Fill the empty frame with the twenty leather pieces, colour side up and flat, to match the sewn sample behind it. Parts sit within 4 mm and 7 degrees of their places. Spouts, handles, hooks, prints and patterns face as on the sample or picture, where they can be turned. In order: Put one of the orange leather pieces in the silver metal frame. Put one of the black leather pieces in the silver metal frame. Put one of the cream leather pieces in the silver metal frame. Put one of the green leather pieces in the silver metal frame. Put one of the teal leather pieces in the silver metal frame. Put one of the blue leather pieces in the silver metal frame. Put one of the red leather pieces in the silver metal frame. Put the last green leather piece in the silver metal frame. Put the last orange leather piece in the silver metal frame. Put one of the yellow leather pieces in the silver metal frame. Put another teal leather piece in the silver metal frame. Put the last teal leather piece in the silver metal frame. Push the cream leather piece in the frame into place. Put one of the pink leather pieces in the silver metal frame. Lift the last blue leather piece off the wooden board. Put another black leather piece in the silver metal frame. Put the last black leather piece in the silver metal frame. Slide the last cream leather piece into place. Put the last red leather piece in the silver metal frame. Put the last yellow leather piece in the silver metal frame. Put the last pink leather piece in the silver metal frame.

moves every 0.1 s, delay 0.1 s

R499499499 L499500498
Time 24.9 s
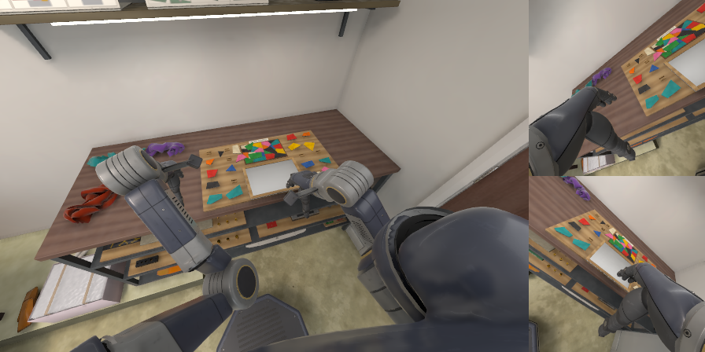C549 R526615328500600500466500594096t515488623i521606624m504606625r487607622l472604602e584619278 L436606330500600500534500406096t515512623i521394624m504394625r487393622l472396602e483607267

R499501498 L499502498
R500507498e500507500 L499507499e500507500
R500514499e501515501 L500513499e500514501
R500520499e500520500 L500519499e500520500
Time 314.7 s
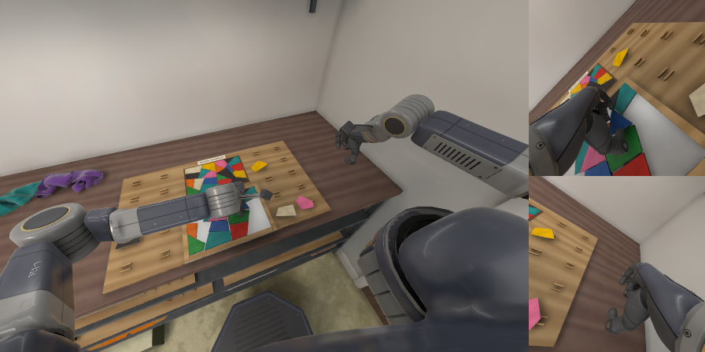C549 R565599361500600499485500599032t515514609i516579609m506544574r490540566l478539560e619548274 L480635334505600500511500401025t516481607i516425607m506456571r490460563l479461558e405579282

L499504499
L499503499
hold
L500500499
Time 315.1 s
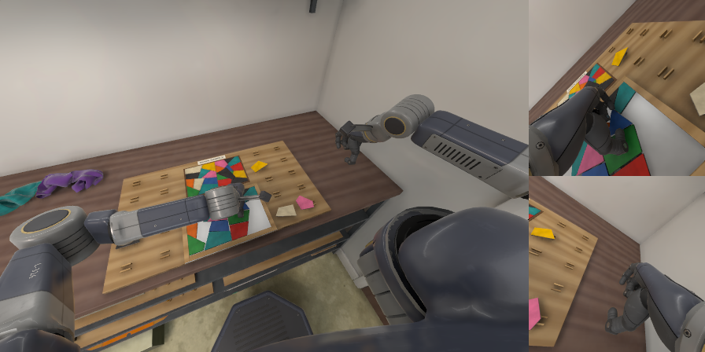C549 R565599361500600499485500599032t515514609i516579609m506544574r490540566l478539560e619548274 L479636334506600501510500401025t516481607i516425607m506456571r490460563l479461558e404580282

L500500499i500499500m500500501
Lt500503501i500498501m500500502r500500502l500500501
Lt500504501i500497501m500500503l500500502
Lt500504501
Lr500500501
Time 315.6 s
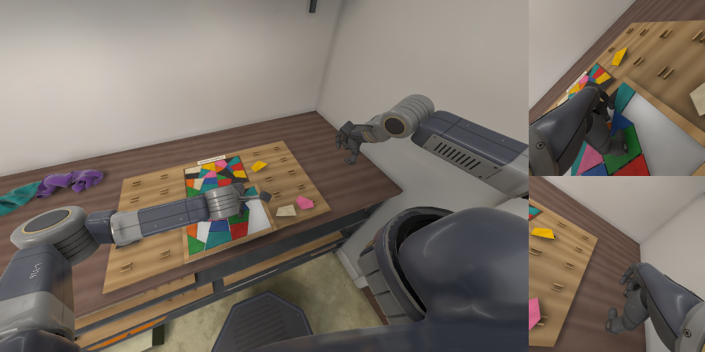C549 R565599361500600499486500599032t515514609i516579609m506544574r490540566l478539560e619548274 L480636334506600501510500401028t516483607i516423608m506457573r490460565l479461559e404580282

Li499499500
hold
L499499499
L499496499t500501500
L499490500500501499500
L496480507500507499500t500499500i500502500m500500499r500500499l500500499
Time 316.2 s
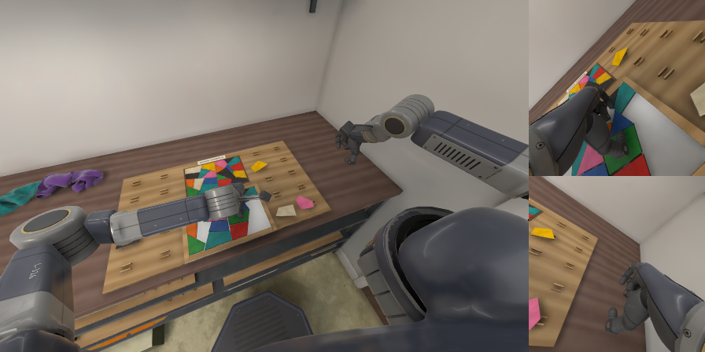C549 R565599361500600499485500599032t515514609i516579609m506544574r490540566l478539560e619548274 L479636334506600501510500401031t516485608i516421608m506456574r490460566l479461560e404580282

L491474516500515500500t500498499m500500499r499500500l500499500
L484477530499520500500t500499500i500501500r500500499l500500499e483477494
L478484541499523499500t500499499i500501499m500500499e488482495
L476492546499523498500m500500501r500500501l500500501e493484498
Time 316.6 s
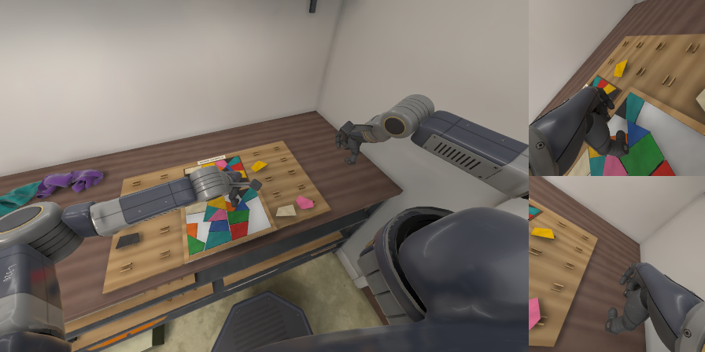C549 R565599361500600500485500599032t515514609i516579609m506544574r490540566l478539560e619548274 L476627342506600498491499400029t516484607i516423608m506456574r490460565l479461559e399573280

L476498546500522498500l500500501e502494503
L477504545501522498500e510506507
L478511543501522498500
L482515536501519498500
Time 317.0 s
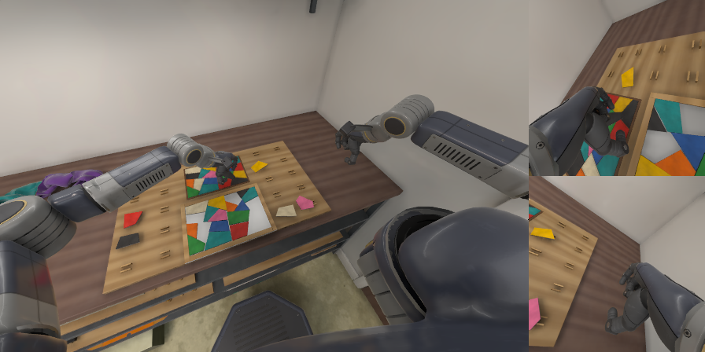C549 R565599361500600500486500599032t515514609i516579609m506544574r490540566l478539560e619548273 L466626362507600495458498409028t516483607i516424607m506456574r490460566l478461560e400570281

L488518522501515499500
L493515510501510500500
L497507502
hold
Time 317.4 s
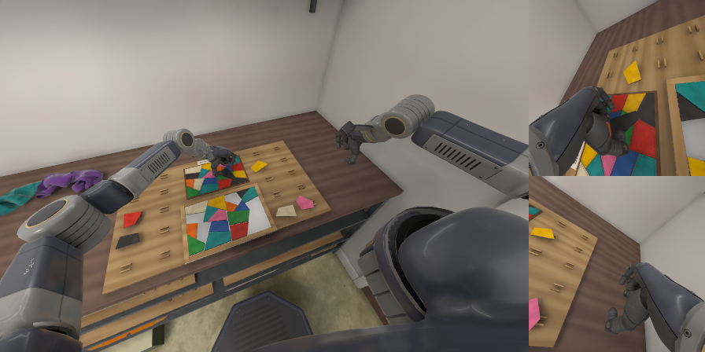C549 R565599360500600499486500599032t515514609i516579609m506544574r490540566l478539560e619548273 L460633373508599493439500421028t516483607i516424607m506456574r490460566l478461560e409577285

L499499498500500500500
hold
hold
L499505499
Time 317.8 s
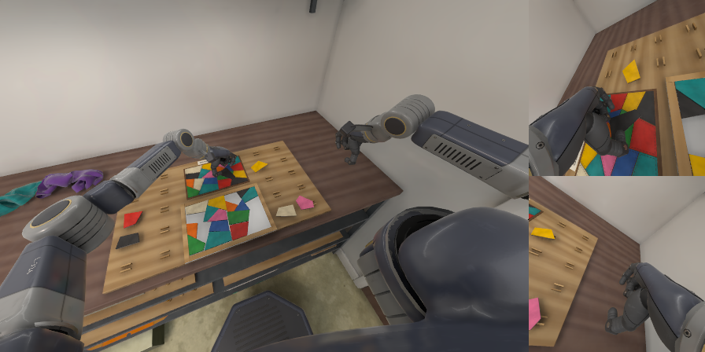C549 R565599360500600500486500599032t515514609i516579609m506544574r490540566l478539560e619548273 L460633373508599493438500422028t516483607i516424607m506456574r490460566l478461560e409577286

L499510499501500500500
L499512498
L499512498
L499508498500499500500
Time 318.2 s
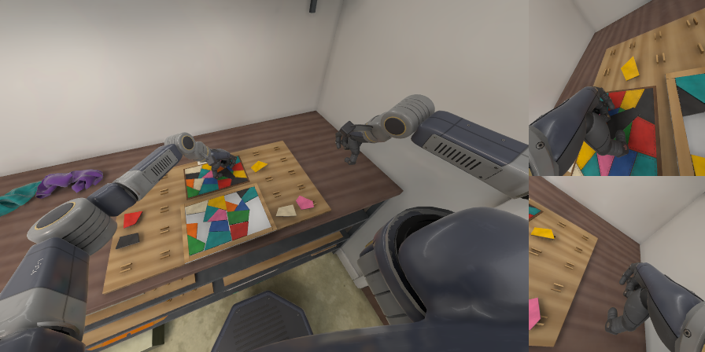C549 R565599360500600499486500599032t515514609i516579609m506544574r490540566l478539560e619548273 L460638373508599494438500422028t516483607i516424607m506456574r490460566l478461560e410580285

L500504499
hold
hold
Lt500496500i500504501
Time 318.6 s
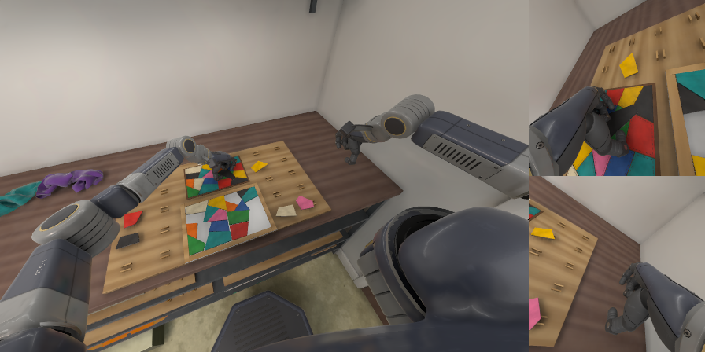C549 R565599361500600500486500599032t515514609i516579609m506544574r490540566l478539560e619548274 L460639374508599494439500421028t516483607i516424607m506456574r490460566l478461560e410581286

Lt500495500
Li501505500
Lt501497500i501505500
hold
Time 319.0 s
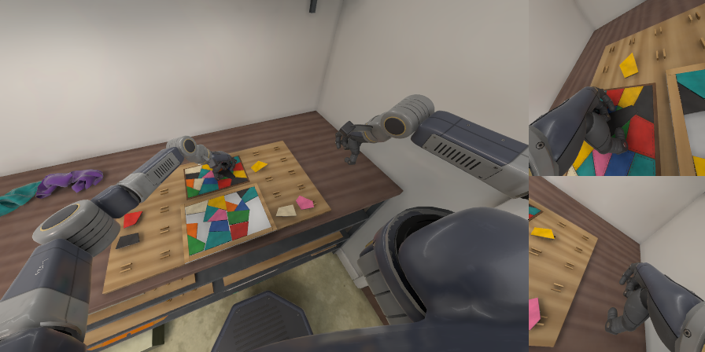C549 R565599361500600499486500599032t515514609i516579609m506544574r490540566l478539560e619548273 L460639374508599494439500421022t516479606i517428608m506456574r490460566l478461560e411581285

Lt501498500
Lt500502500m500500499r500500499
Lm500500498l501500499
Lt500500499i500502500r500499498l501500498
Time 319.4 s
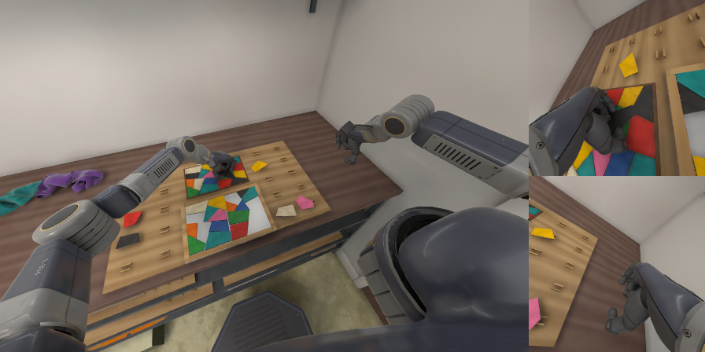C549 R565599361500600499485500599032t515514609i516579609m506544574r490540566l478539560e619548273 L460639374508599494439500421021t516479606i517431608m506456573r490460566l479461560e410581285

Lt500499500
L499499498
Lm500500499r500500499
hold
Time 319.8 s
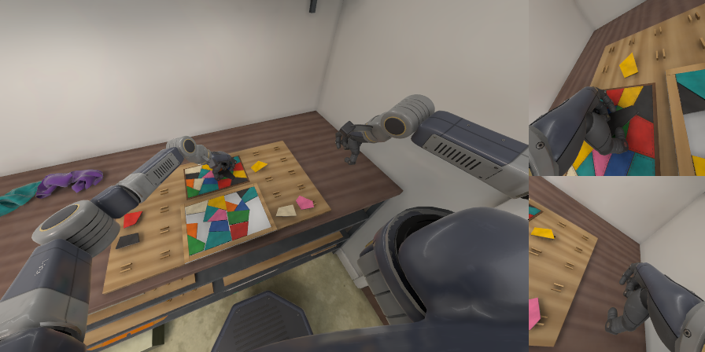C549 R565599360500600499485500599032t515514609i516579609m506544574r490540566l478539560e619548273 L460639373508599494439500421020t517479606i517431608m506456572r490459564l479461558e410581285

L500497498
L500494498
L499491499
L499489499e498492502
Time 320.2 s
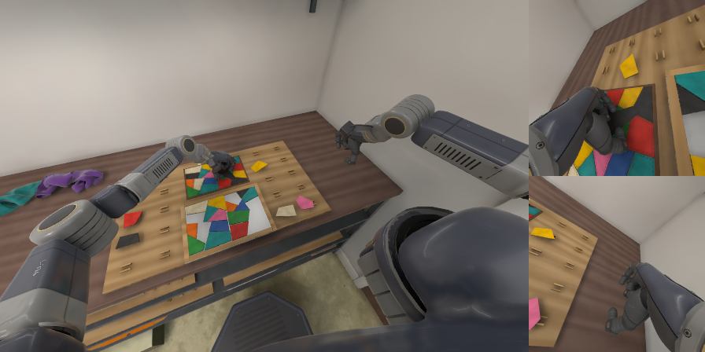C549 R565599360500600499485500599032t515514609i516579609m506544574r490540566l478539560e619548273 L460638373508599493439500421020t517479606i517431608m506456572r490460564l479461558e410580285

L500488499
L500488499
L500490499
L499491498
